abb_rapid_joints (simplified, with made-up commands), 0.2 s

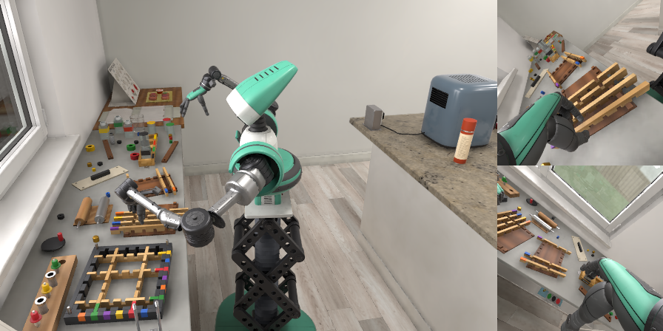R joints 108 106 -65 123 -77 88 -169, 319 -398 332, 1 1 -100, 98 17 1, 96, tips 15 -12 123, 21 106 124, 4 106 125, -13 107 122, -28 104 102. L joints 63 52 -61 96 100 -72 -47, 470 148 85, -1 1 -100, -11 99 1, 9, tips 15 -30 125, 15 -64 126, 7 -44 72, -10 -40 63, -22 -40 58. Torso joints 343. Base. Camera 30 1441 962, 1 -90 -44, -100 -1 -1
T_ROB_R: MoveAbsJ [108.0,106.2,-65.3,123.5,-77.0,88.3,-169.2], v10, fine, tool0;
T_ROB_R: g_MoveTo 96.0;
T_ROB_R: Set_thumb [15.0,-12.0,123.1];
T_ROB_R: Set_index [21.1,105.7,124.2];
T_ROB_R: Set_middle [4.0,106.3,125.3];
T_ROB_R: Set_ring [-12.5,106.7,121.6];
T_ROB_R: Set_little [-28.1,104.4,102.2];
T_ROB_L: MoveAbsJ [63.5,52.0,-61.1,96.4,100.0,-71.7,-47.0], v10, fine, tool0;
T_ROB_L: g_MoveTo 8.9;
T_ROB_L: Set_thumb [15.0,-30.1,124.5];
T_ROB_L: Set_index [15.2,-64.0,125.8];
T_ROB_L: Set_middle [6.5,-44.0,71.8];
T_ROB_L: Set_ring [-10.0,-40.1,63.4];
T_ROB_L: Set_little [-22.1,-39.7,58.1];
Set_torso [342.8];
Set_base [0.0,0.0,0.0];

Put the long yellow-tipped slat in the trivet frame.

T_ROB_L: MoveAbsJ [64.6,44.3,-63.2,97.4,94.2,-69.6,-38.6], v400, fine, tool0;
T_ROB_L: g_MoveTo 9.5;
T_ROB_L: Set_thumb [15.1,-30.0,124.6];
T_ROB_L: Set_index [15.0,-64.1,125.8];
T_ROB_L: Set_middle [6.2,-44.3,73.1];
T_ROB_L: Set_ring [-10.1,-40.2,64.5];
T_ROB_L: Set_little [-21.9,-39.8,58.2];
Set_base [0.0,0.1,0.0];
